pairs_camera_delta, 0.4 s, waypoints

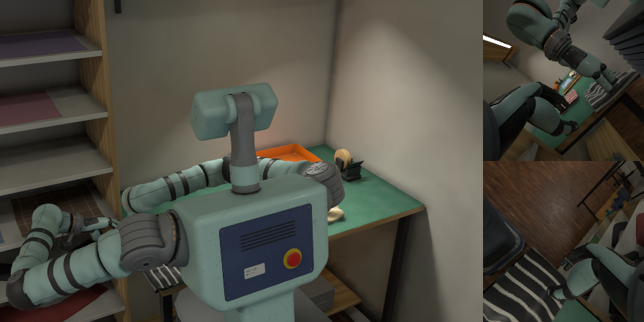R -269 288 1567, 45 67 60, -76 63 -14, 41, tips 13 13 104, 18 66 105, 4 66 105. L -372 234 1594, 38 71 60, -79 58 -19, 30, tips 13 -18 105, 18 -60 106, 4 -60 105. Base. Camera 1013, 2 -90 -44

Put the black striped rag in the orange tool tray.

R: position x=-7 y=+23 z=+7 rotation rx=+1.8 ry=+1.1 rz=-2.0 grip=-1 thumb thumb_x=+0 thumb_y=+0 thumb_z=+0 | L: position x=-4 y=+2 z=-3 rotation rx=+0.4 ry=+0.3 rz=-0.9 thumb thumb_x=+0 thumb_y=+0 thumb_z=+0 index index_x=+0 index_y=+0 index_z=+0 middle middle_x=+0 middle_y=+0 middle_z=+0 | base forward=+0 left=+0 turn_left=+0.0
